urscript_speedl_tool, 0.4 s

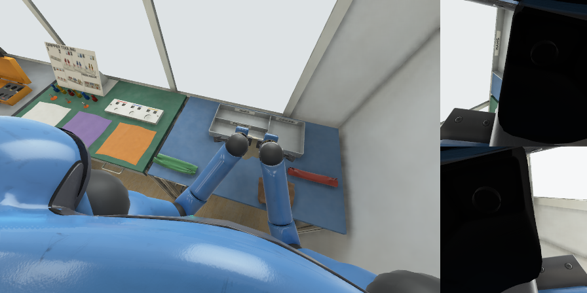R 212 628 403, 21 70 68, 20 -71 67, 3. L 104 628 436, 21 70 68, -20 71 -67, 4. Base. Camera 898, 0 86 51, 100 0 0

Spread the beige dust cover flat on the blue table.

speedl(in_tool([0.000, 0.000, 0.000, 0.00, 0.00, 0.00]), a=5) # right
rq_move(238) # right
speedl(in_tool([0.000, 0.000, 0.000, 0.00, 0.00, 0.00]), a=5) # left
rq_move(255) # left
set_base([0.002, -0.002, -0.001])
